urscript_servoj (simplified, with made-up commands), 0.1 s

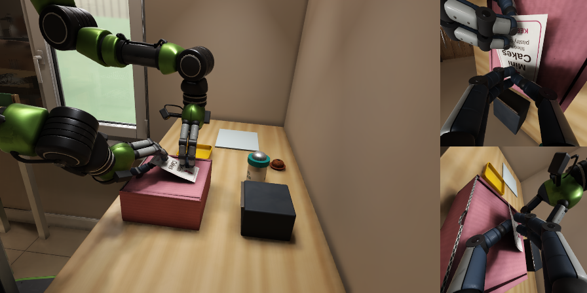R joints 0 -15 95 40 -68 -42, 470 -63 123, 69 67 -27, 45 -12 88, 1, tips 0 -9 145, 12 8 146, -12 11 146. L joints -24 23 66 -3 -89 -79, 542 -66 116, -13 -59 -80, 17 78 -60, 0, tips 0 4 145, 12 -6 146, -12 -6 146. Torso joints 835. Base. Camera 511 -622 418, 17 89 -42, 98 -15 8
right: servoj([-0.0013, -0.2691, 1.6534, 0.6900, -1.1810, -0.7402])
right: rq_move(253)
right: set_thumb([0.000, -0.009, 0.145])
right: set_index([0.012, 0.008, 0.146])
right: set_middle([-0.012, 0.011, 0.146])
left: servoj([-0.4132, 0.3955, 1.1462, -0.0510, -1.5485, -1.3737])
left: rq_move(255)
left: set_thumb([0.000, 0.004, 0.145])
left: set_index([0.012, -0.006, 0.146])
left: set_middle([-0.012, -0.006, 0.146])
set_torso([0.835])
set_base([0.000, 0.000, 0.0000])

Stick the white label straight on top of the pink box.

right: rq_move(233)
right: set_thumb([0.000, -0.016, 0.145])
right: set_index([0.012, 0.013, 0.146])
right: set_middle([-0.012, 0.014, 0.146])
left: servoj([-0.4275, 0.4083, 1.0918, -0.0505, -1.5088, -1.3583])
left: set_thumb([0.000, 0.002, 0.144])
left: set_index([0.012, -0.004, 0.146])
left: set_middle([-0.012, -0.004, 0.146])
set_base([0.000, 0.000, 0.0001])
